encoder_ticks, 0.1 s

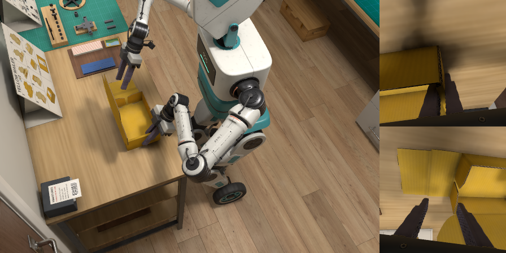R joints 85 59 -84 128 68 -71 68, 465 -165 113, 44 22 -87, -12 97 19, 60. L joints 72 33 -96 131 32 -97 103, 432 108 30, 60 6 -80, -10 100 0, 9. Torso joints 315. Base. Camera 552 903 1424, -20 -49 -85, -95 30 5
3013,2715,1090,3505,2824,1236,2817,60,2865,2420,959,3536,2417,939,3218,9,315,0,0,2048

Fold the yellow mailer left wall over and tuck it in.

2945,2793,1055,3528,2688,1294,2803,70,2858,2419,953,3529,2408,943,3218,0,314,0,0,2048
